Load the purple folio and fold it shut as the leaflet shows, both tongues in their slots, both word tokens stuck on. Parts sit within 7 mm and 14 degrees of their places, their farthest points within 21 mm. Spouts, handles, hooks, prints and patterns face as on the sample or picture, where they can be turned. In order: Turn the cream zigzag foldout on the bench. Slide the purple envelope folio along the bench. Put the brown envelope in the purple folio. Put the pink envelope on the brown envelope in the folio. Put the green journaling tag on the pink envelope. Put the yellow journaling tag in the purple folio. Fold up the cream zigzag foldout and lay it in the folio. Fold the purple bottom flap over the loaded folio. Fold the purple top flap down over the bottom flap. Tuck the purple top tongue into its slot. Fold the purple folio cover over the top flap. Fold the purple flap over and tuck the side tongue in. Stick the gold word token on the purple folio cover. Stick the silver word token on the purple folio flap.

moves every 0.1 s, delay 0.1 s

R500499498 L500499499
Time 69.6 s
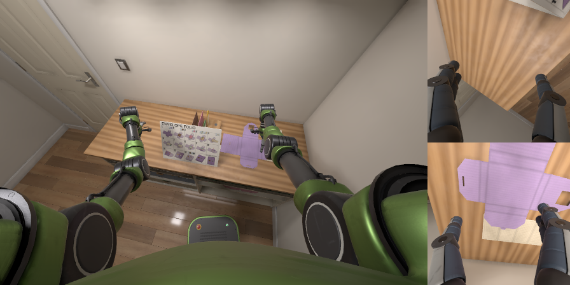C558 R580704384500600500494500600126t500425646i512574647m488574647e567619320 L382692390481588544501545411126t500575645i512426647m488426647e424630300

Rt500498499i500503499m500503499
Rt500490495i500510495m500510495
R500498497t500480488i500520489m500520489
Rt500476483i500524484m500524484 L501499498
Rt500481486i500519486m500519486
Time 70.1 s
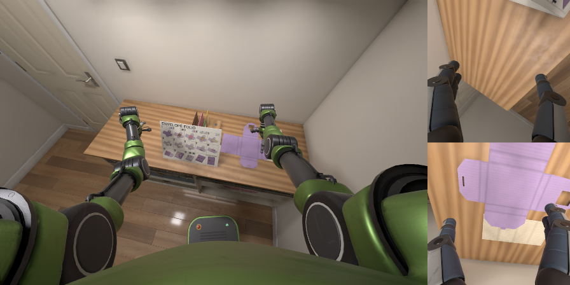C558 R580704384500600500494500600126t500407635i512591638m488591638e567619320 L382692390481588544501545411126t500575645i512426647m488426647e424630300

Ri500511491m500511491
hold
hold
hold
B501497506
B504491520
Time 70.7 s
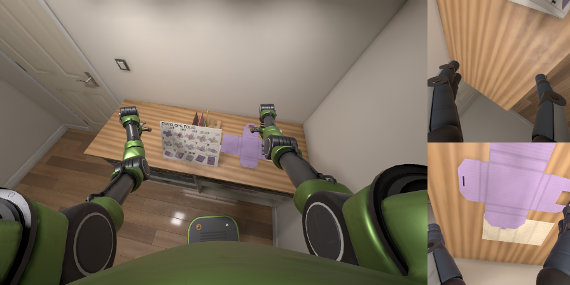C558 R580704384500600500494500600126t500397627i512601629m488601629e567619320 L382692390481588544501545411126t500575645i512426647m488426647e424630300

B508483537
B512477551
B514474559
B514473559
B512476552
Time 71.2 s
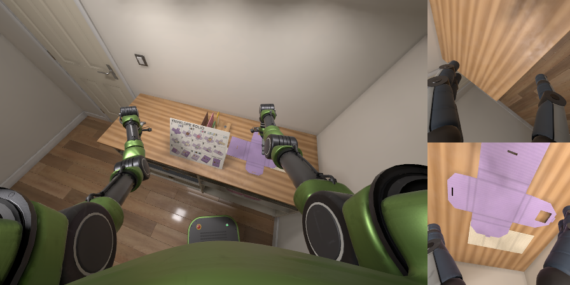C558 R580704384500600500494500600126t500397627i512601629m488601629e567619323 L382692390481588544501545411126t500575645i512426647m488426647e424630300

B509482540
B505491522
B502496511
B503491518
B506481535
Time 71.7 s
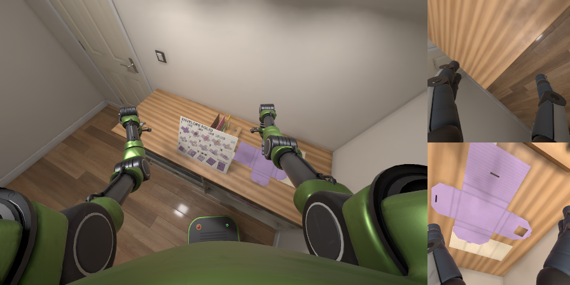C558 R580704383500600500494500600126t500397627i512601629m488601629e567620321 L382692390481588544501545411126t500575645i512426647m488426647e424630299

B509472550
B511468558
B512467559
B511470552
B508478540
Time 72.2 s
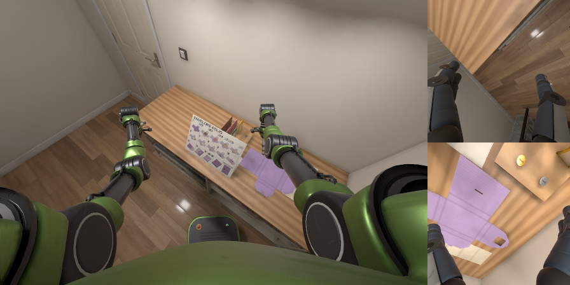C558 R580705384500600500494500600126t500397627i512601629m488601629e566619322 L382691390481588544501545411126t500575645i512426647m488426647e423630300

B504489523
hold
hold
hold
hold
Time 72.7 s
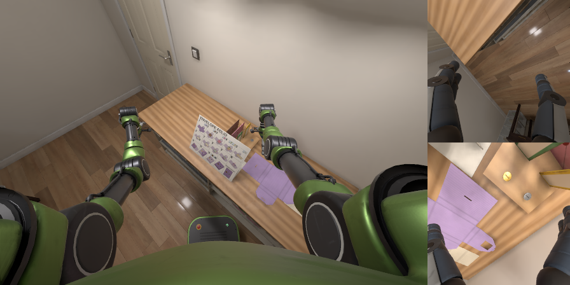C558 R580704384500600500494500600126t500397627i512601629m488601629e568620320 L382692390481588544502545411126t500575645i512426647m488426647e424630300

hold
hold
hold
hold
R499498497
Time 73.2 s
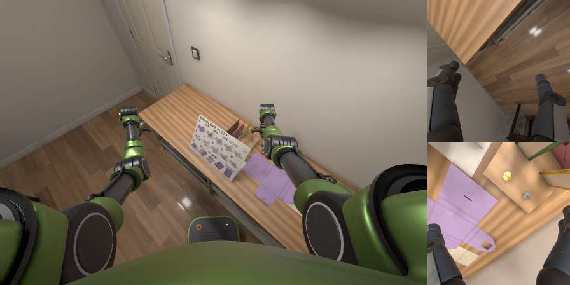C558 R580704384500600500494500600126t500397627i512601629m488601629e567619320 L382692390481588544501545411126t500575645i512426647m488426647e423630300

hold
hold
hold
hold
R500504498e500501503 L501504499e499503503
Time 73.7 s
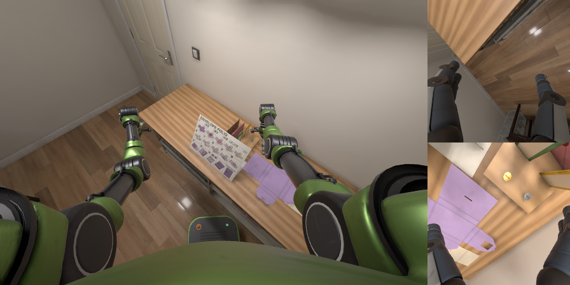C558 R580704384500600500494500600126t500397627i512601629m488601629e567619321 L382692390481588544501545411126t500575645i512426647m488426647e424630300

R500512498e500510503 L500513498e499511503
R500520497e500517504 L500521498e499519503
R500524498e500520504 L500524498e499522503
R500521498e500520503 L500521499e500521503
R500513498e500513503 L501513499e500514503
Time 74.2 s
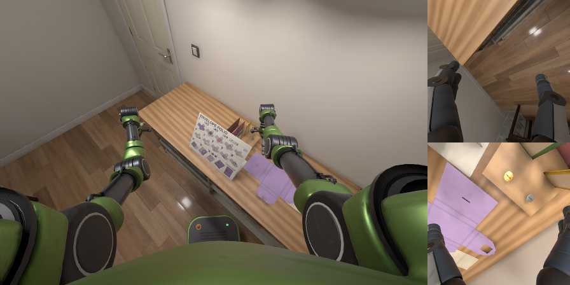C558 R580705384500600500494500600126t500397627i512601629m488601629e567619321 L382692390481588544501545411126t500575645i512426647m488426647e424630300

L501505499
hold
R500499497
hold
hold
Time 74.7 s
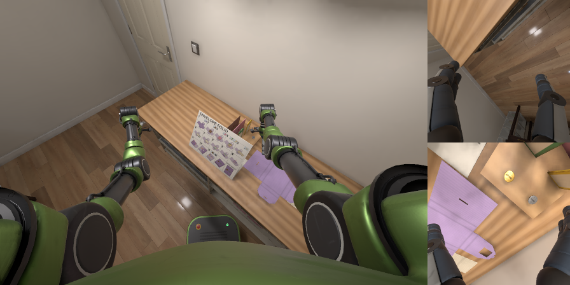C558 R580704384500600500494500600126t500397627i512601629m488601629e567619320 L382692390481588544501545411126t500575645i512426647m488426647e424630300

R509500500503509499500
R519501501505518497500
R527501501508526496500
R530501502509530495500
R532501501509531494500
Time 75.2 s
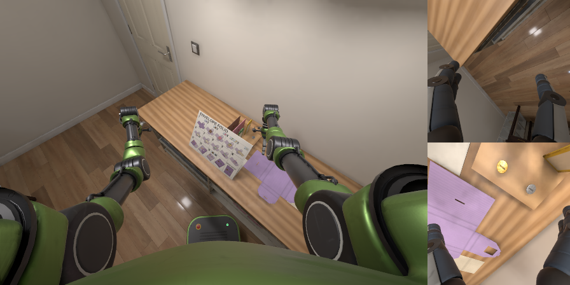C558 R587705385504600506516494599126t500397627i512601629m488601629e571622317 L382692390481588544501545411126t500575645i512426647m488426647e424630300

R532502500508532493500
R531502499508532493500
R530502497507532493500
R529501496507531493500
R529501495507531492500
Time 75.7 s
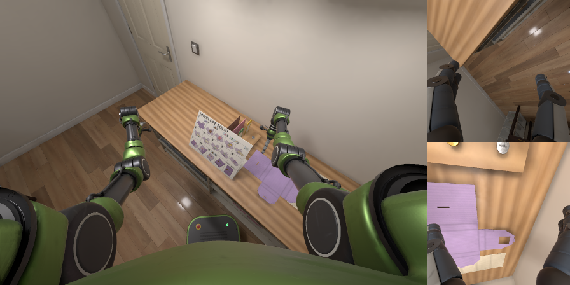C558 R601706386519597512559479578126t500397627i512601629m488601629e576626312 L382692390481588544501545411126t500575645i512426647m488426647e424630300

R528502492507531492500
R527501491507532492500
R526502489506532493500
R526502488506532493500
R525502486506532493500
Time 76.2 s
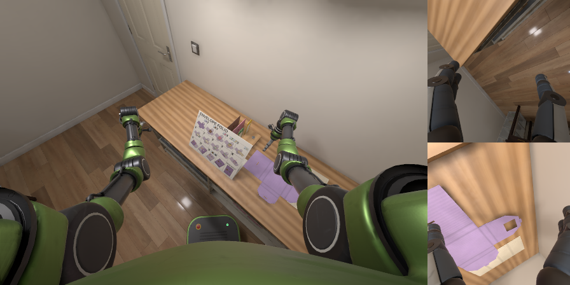C558 R613707383535593508585465540126t500397627i512601629m488601629e579631305 L382692390481588544501545411126t500575645i512426647m488426647e424630300

R524502485507532493500
R523503483507532494500
R523503481507532494500
R522504480507532495500
R521504479507532495500
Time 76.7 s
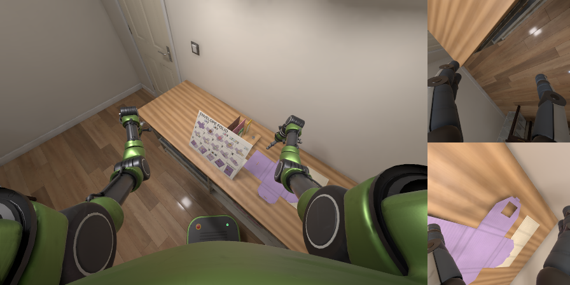C558 R624709376545589497589455492126t500397627i512601629m488601629e579637297 L382692390481588544501545411126t500575645i512426647m488426647e424630300

R521504477507532495500
R521505475507531496500
R521505474508531496500
R521506473508532496500
R521507471508532496500
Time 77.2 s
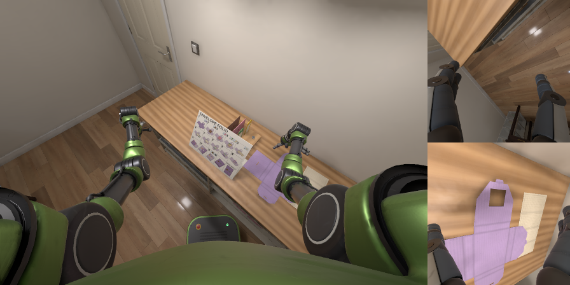C558 R634711366546587484571453447126t500397627i512601629m488601629e579641289 L382692390481588544501545411126t500575645i512426647m488426647e424630300

R521507470509532497500
R521507468509531497500
R521507467510531497500
R522508465510531497500
R522508463510531497500
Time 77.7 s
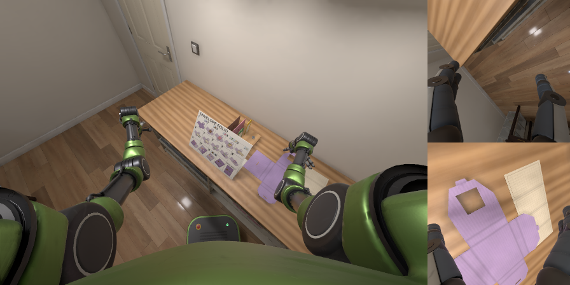C558 R643714352539588475534460415126t500397627i512601629m488601629e578646279 L382692390481588544501545411126t500575645i512426647m488426647e424630301

R522508460510531498500
R521508459511531498500
R521509456511531497500
R521510454511531497500
R521509451511531497500
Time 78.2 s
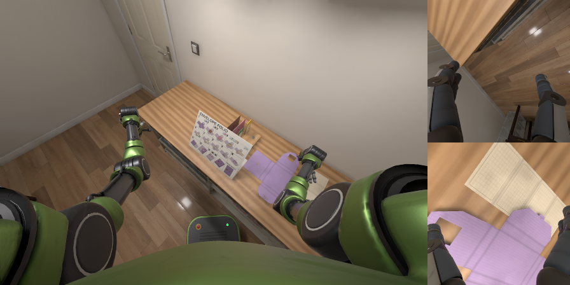C558 R652719335529592473489475404126t500397627i512601629m488601629e576650269 L382692390481588544501545411126t500575645i512426647m488426647e423630301

R520509448511531497500
R519510445512531497500
R517509445511530497500
R514508452509525497500
R510505462507519498500
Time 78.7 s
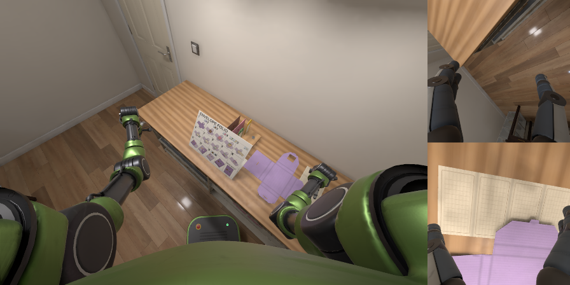C558 R661723312520595478445492417126t500397627i512601629m488601629e571652259 L382692391481588544501545411126t500575645i512426647m488426647e423630301

R506504475504512498500
R503502486502506499500
R501501494
hold
hold
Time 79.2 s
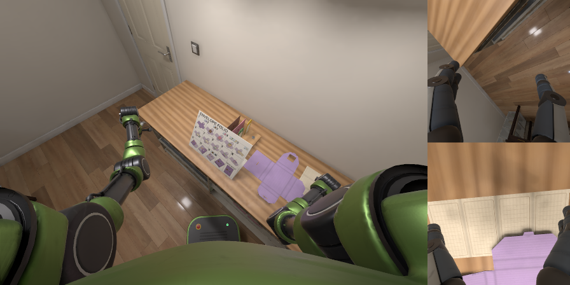C558 R663725304519596480434498425126t500397627i512601629m488601629e569653257 L382692391481588544501545411126t500575645i512426647m488426647e423629301

R500499499
hold
hold
R500498498
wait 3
R500507500
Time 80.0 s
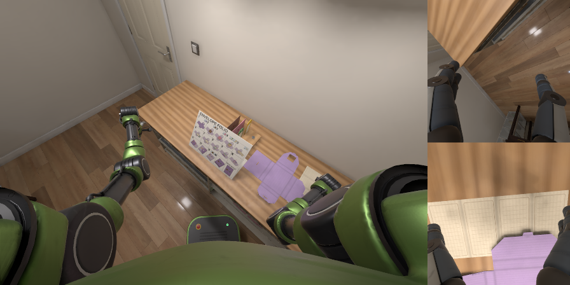C558 R663724303519596480434497425126t500397627i512601629m488601629e569653257 L382692391481588544501545411126t500575645i512426647m488426647e424629301

R500515500501501500500
R500522501
R500524500
R500523500
R500520500
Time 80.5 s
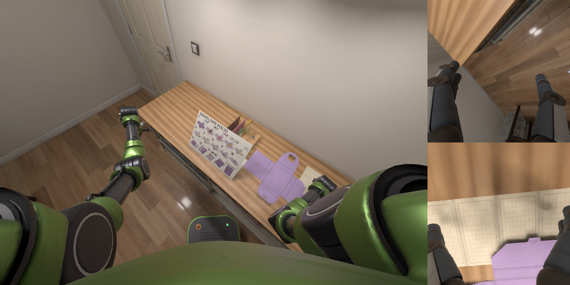C558 R663733304519596480433498426126t500397627i512601629m488601629e571652258 L382692391481588544501545411126t500575645i512426647m488426647e423629301

R500515500
R501511499500499499500
R508506497500495499500
R515503495500491500500
R521503493500487500500
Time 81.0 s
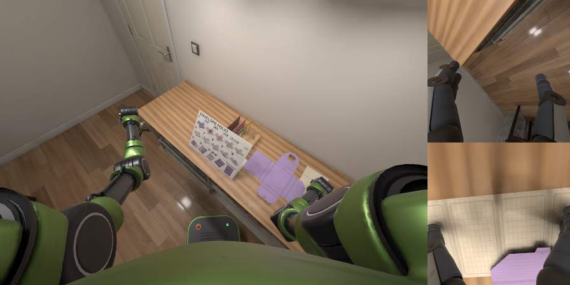C558 R665737304520596481435498424126t500397627i512601629m488602628e573652259 L382692391481588544501545411126t500575645i512426647m488426647e424630301

R524503493500485500500t500501500 L501499499
R524503494500484500500
R522502495500484500500
R520502496500484500500
R517503497500483500500
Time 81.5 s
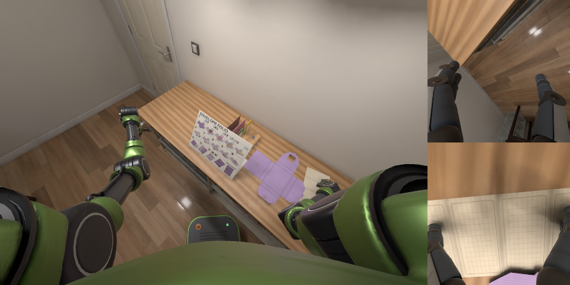C558 R675737302524596486455499411126t500398628i512601629m488603628e582650261 L382692391481588544501545411126t500575645i512426647m488426647e424629301

R515503498500483500500
R514503499500483500500t500498498
R512503500500483500500
R511503501499483501500t500497497
R510503502499483501500m500499501
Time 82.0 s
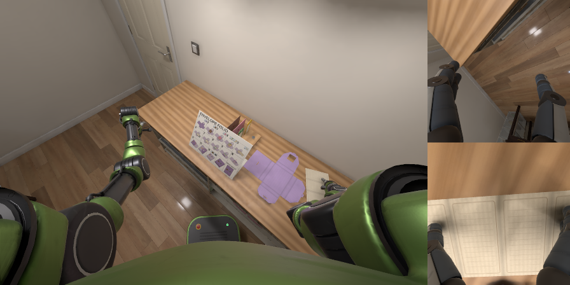C558 R682737303527596493478499403126t500399628i512601629m488603628e590647261 L382692391481588544501545411126t500575645i512426647m488426647e424629301

R509503503500483500500t500497497
R508503503500483500500
R507503503499483500500t500496496
R506502503499484500500m500497502
R504503502500486500500
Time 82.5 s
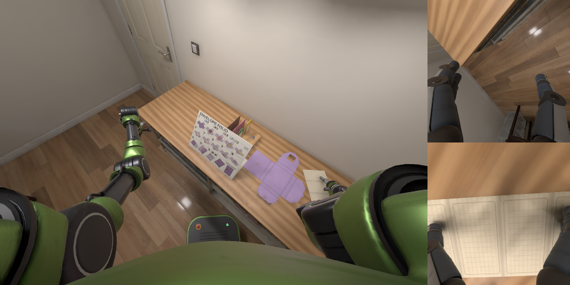C558 R685737305528596499501499400126t500398628i512601629m488603628e597643263 L382692391481588544501545411126t500575645i512426647m488426647e424629301

R503503502500487501500t500496496
R503501502500488501500t500495496
R502494501
R501485500500495500500t500497497
R500475499t500502501
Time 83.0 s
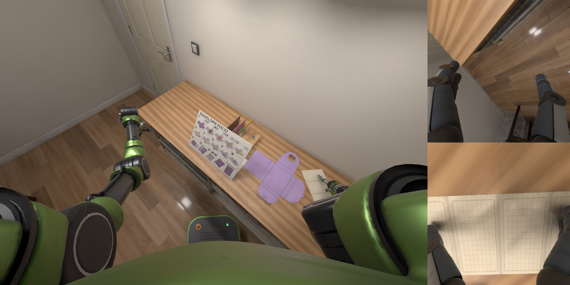C558 R686735306527596502515498401126t500393624i512601629m488600630e600642263 L382692391481588544501545411126t500575645i512426647m488426647e423629301

R499468498t500503503m500501499
R498469498m500502498
R499474499
R500485499
R500493499t500501500
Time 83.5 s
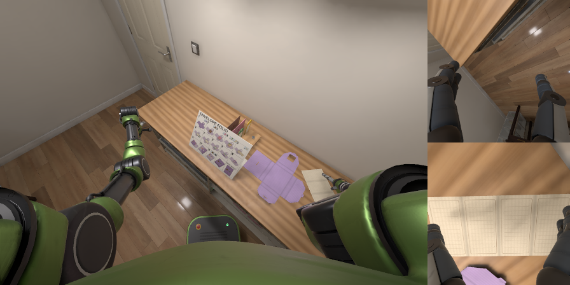C558 R687724305528596503515498401126t500396626i512601629m488600630e595645261 L382692391481588544501545411126t500575645i512426647m488426647e424630301

Rm500503498
hold
hold
hold
hold
R487500505500497502500
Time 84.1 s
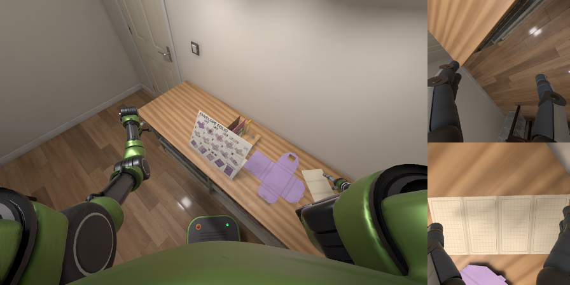C558 R686724305528596503515498401126t500400629i512601629m488603628e595645261 L382692391481588544501545411126t500575645i512426647m488426647e423630301

R472500511500494503500
R453501517500491505500
R440500520500488507500
R431500521499485508500
R427499519499484508500
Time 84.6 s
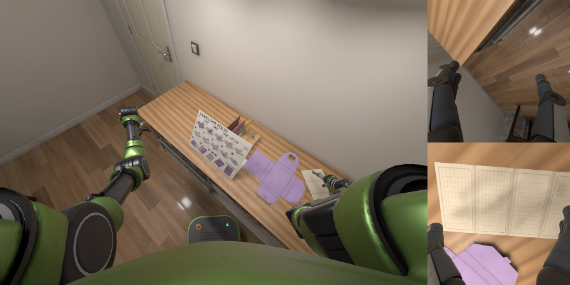C558 R666724313519598506530500404126t500400629i512601629m488603628e583649260 L382692391481588544501545411126t500575645i512426647m488426647e423629301

R425499517499483507500
R425500516499482506500
R425500515498481506500
R426501516498480505500
R427501516497479505500
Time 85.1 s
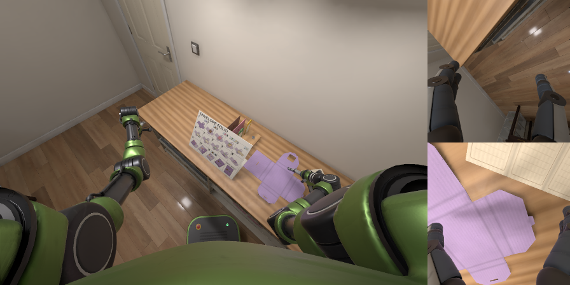C558 R633724320509599506555500416126t500400629i512601629m488603628e567653256 L382692391481588544501545411126t500575645i512426647m488426647e424630301

R430502517496479504500
R443501514496483504500
R459501510497487503500
R476501505498492502500
R487501502
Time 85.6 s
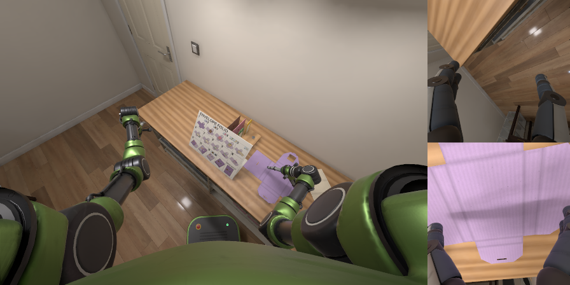C558 R610725326504600502573499432126t500400629i512601629m488603628e561654253 L382692391481588544501545411126t500575645i512426647m488426647e424629301

R495500501
hold
hold
hold
R500507499
R500515499
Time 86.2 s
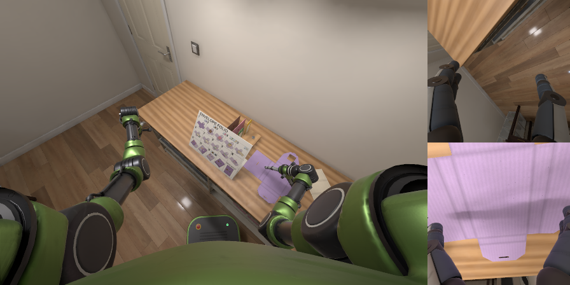C558 R609726327503600502574499433126t500400629i512601629m488603628e561654253 L382692391481588544501545411126t500575645i512426647m488426647e424630301

R500521498
R500523498
R500522498
R499519499
R500515499
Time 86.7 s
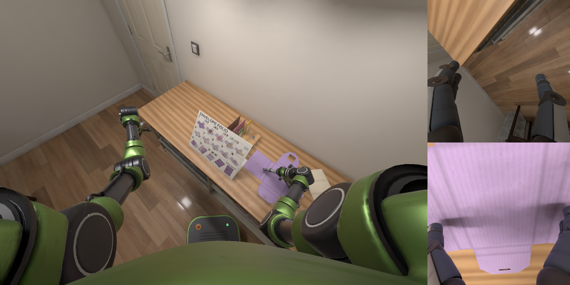C558 R609735326503600502574499432126t500400629i512601629m488603628e562653254 L382692391481588544501545411126t500575645i512426647m488426647e424630301

R499511498
R496506491t500497498
R492505483t500497498
R488504475499499500500t500498498i500501499
R485503471
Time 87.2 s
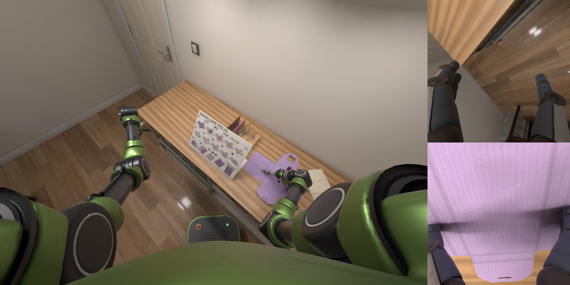C558 R607737323503600503574499433126t500396626i512602629m488603628e560654252 L382692391481588544501545411126t500575645i512426647m488426647e424629301

R484503469
R484503468i500502499m500499501
R483504468500501500500
R483504469
R484503469499502500500t500499499
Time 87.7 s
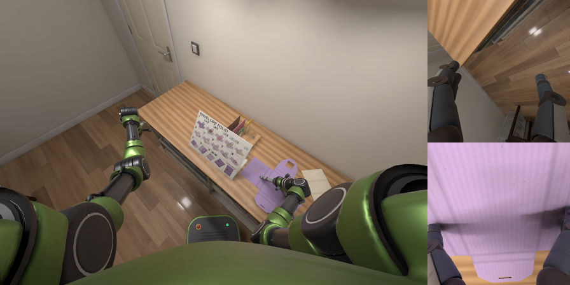C558 R601737311503600503574500433126t500397627i512604628m488604627e550653243 L382692391481588544501545411126t500575645i512426647m488426647e424629301

R485503468499502500500i500499500m500497502
R486503467499502500500
R487503467499503500500
R489503466i500499500
R491504466500503501500
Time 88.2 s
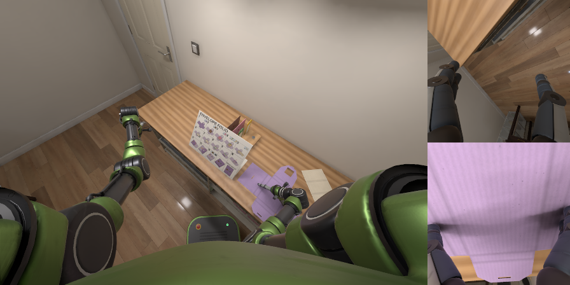C558 R596737297504600502571499430126t500396626i512601629m488602629e540651237 L382692391481588544501545411126t500575645i512426647m488426647e424629301

R493504466500504501500t500501501i500501499
R494504466500504501500
R496504466500504501500i500502498
R497504467500504501500t500502502i500502498
R498504471m500501500
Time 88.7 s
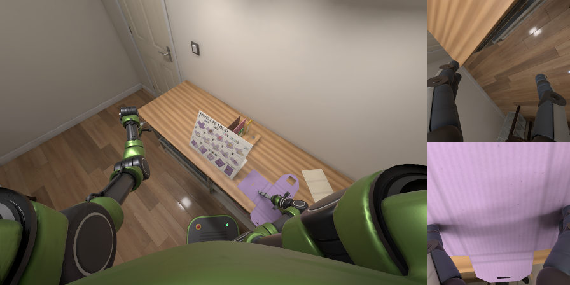C558 R594737284504600502568498427126t500395625i512601629m488601629e531649237 L382692391481588544501545411126t500575645i512426647m488426647e424629301

R498502476500503501500t500503503i500503498
R499495484
R500486491t500504503i500502498
R500476496i500499500m500499500
R500469498t500501500i500499501
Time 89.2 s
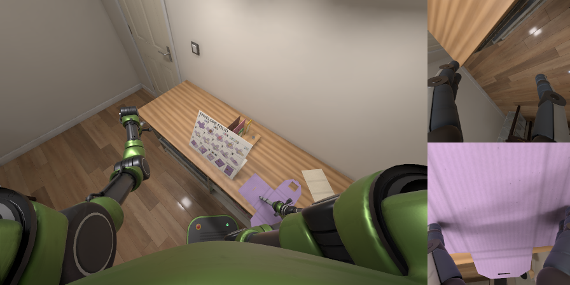C558 R593734278504600502566499425126t500399628i512602629m488602629e525648239 L382692391481588544501545411126t500575645i512426647m488426647e424629301

R500470499t500498499
R500476499
R500486499
hold
R501498499
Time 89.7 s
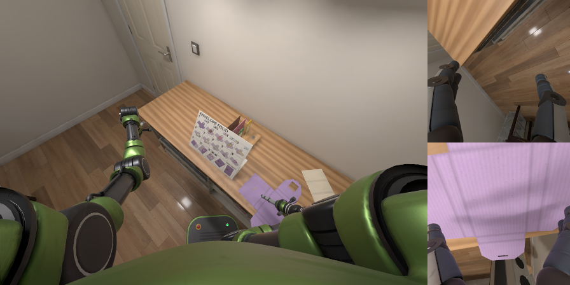C558 R593724278504600502566499425126t500397627i512603628m488601629e523647239 L382692391481588544501545411126t500575645i512426647m488426647e424629301

hold
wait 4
R502501499
hold
hold
hold
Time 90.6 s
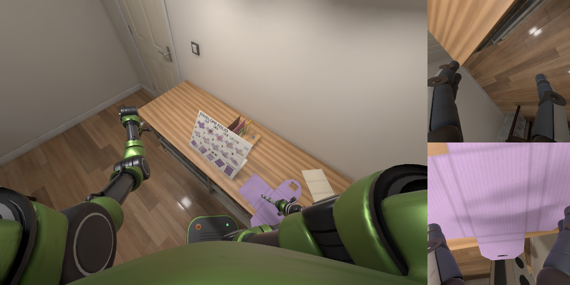C558 R593724278504600502566499425126t500397627i512602629m488601629e523647239 L382692391481588544501545411126t500575645i512426647m488426647e424629301

Ri500499500
Rt500504503i500496503m500497502
Rt500513510i500487510m500489509
Rt500521515i500479515m500479514
Rt500523514i500476514m500477514
Ri500482510m500482510
hold
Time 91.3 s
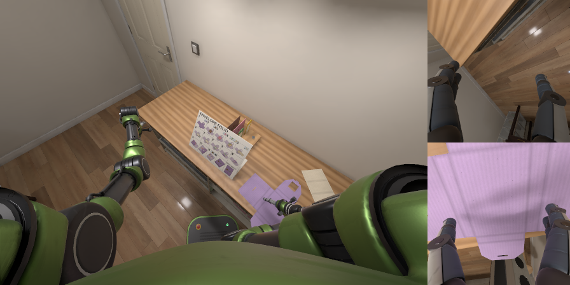C558 R593724278504600502566499425126t500421644i512578645m488578645e523647239 L382692391481588544501545411126t500575645i512426647m488426647e424629301

Rm500496502
hold
R500500501501500501500t500506501i500495500m500495500
R498498512504497503500t500514501i500488500m500488500
R496495524507495505500m500488500
R494492535510492507500t500511499i500490499m500489499
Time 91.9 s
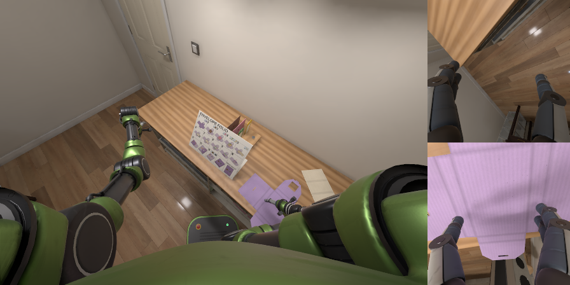C558 R593724280502600504567502426115t500434646i512565647m488566647e525648238 L382692391481588544501545411126t500575645i512426647m488426647e424629301

R492490541512491508500t500510499i500490499m500489499
R492488544513490508500t500511500i500489500m500489500
R492487545512490508500t500512500i500488500m500487500
R493486545511489508500t500512500i500487500m500487500
R494485545510489508500t500512500i500488500m500488500
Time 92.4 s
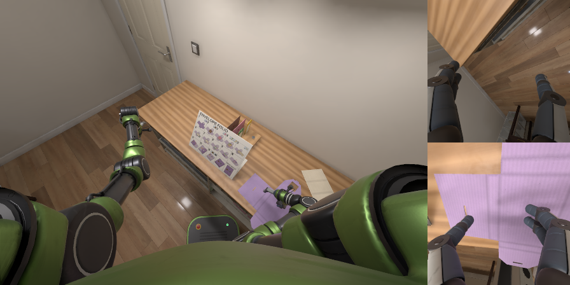C558 R589719299489597520576521438081t500451646i512549647m488548646e536651237 L382692391481588544501545411126t500575645i512426647m488426647e424629301

R494484545509489507500t500512500i500488500m500488500
R494483545508490506500t500512500i500488500m500488500
R494483545507490505500t500512500i500488500m500488500
R494483545505490504500t500512500i500488500m500488500
R495483545504491503500t500512500i500488500m500488500
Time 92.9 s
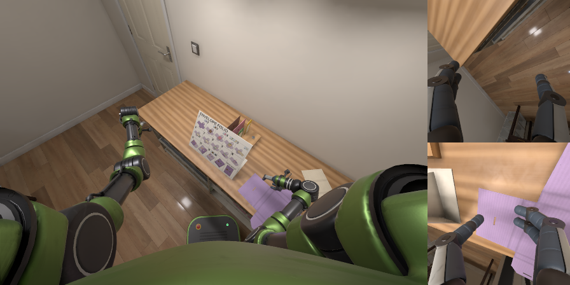C558 R586712320476593528582535454045t500469646i512531647m488530647e549653242 L382692391481588544501545411126t500575645i512426647m488426647e424629301

R495483545503491502500t500502500i500499500m500499500
R495483546503492501500t500508498i500494499m500495499
R495483546502493500500t500504500i500496500m500497500
R494483546501493499500m500496500
R494482546500494498500t500501500i500499500m500499500
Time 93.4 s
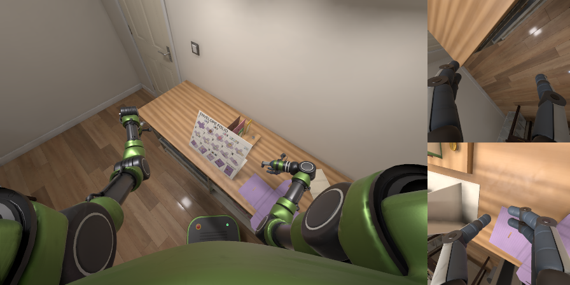C558 R583706338471592528586538465026t500479645i512523646m488522646e558654251 L382692391481588544501545411126t500575645i512426647m488426647e424629301

R493482545500495498500t500511497i500492498m500492498
R493483545499496497500t500500501i500498500m500498500
R492483545499497496500t500504499i500496499m500497499
R491483546499497495500t500495501i500502501m500502501
R489483545499498494500
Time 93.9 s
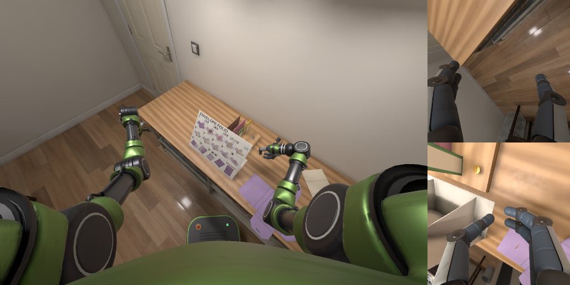C558 R580698360473593524590533472016t500484645i512517646m488517645e568651269 L382692390481588544501545411126t500575645i512426647m488426647e424630301

R489483545498499493500t500496501
R487483545498500493500
R486483545498500493500
R484483544498501492500
R483484544498501491500
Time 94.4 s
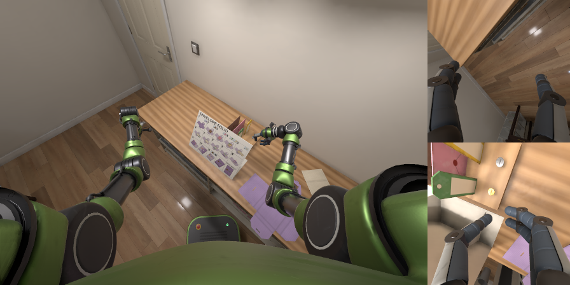C558 R575691381483596520593522472021t500480645i512519646m488518646e570645285 L382692390481588544501545411126t500575645i512426647m488426647e424630301

R481485543498502490500
R479486542497503489500
R474489540496504488500
R471492538496505488500
R469498531495504488500
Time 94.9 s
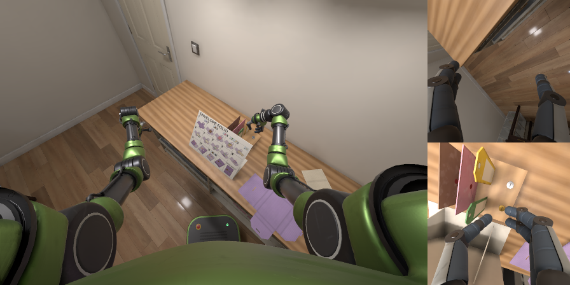C558 R567686398498599516595508468021t500480645i512519646m488518646e567639298 L382692390481588544501545411126t500575645i512426647m488426647e424630300

R471502523495504489500
R480503513
hold
R498500500500501499500
hold
